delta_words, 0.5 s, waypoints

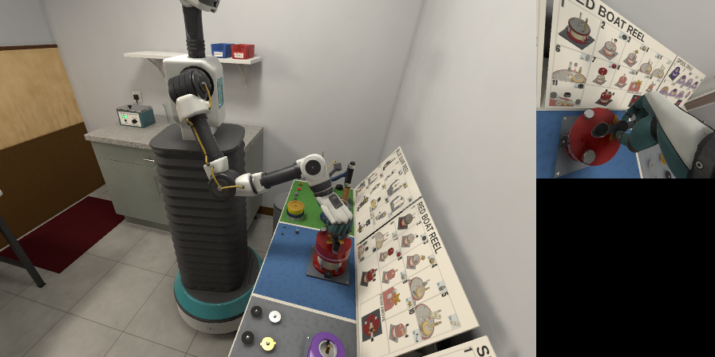R 222 538 587, 1 100 0, 65 0 -76, 10, tips 15 30 124, 16 64 125, 6 45 63, -10 43 56, -22 42 51. Base. Camera 712, 1 51 86, 100 -2 0

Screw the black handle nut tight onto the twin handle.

R right 2 up 1 cw 39 tipleft 1 close 10t502514496i502488496m500500500r500499500l501499501
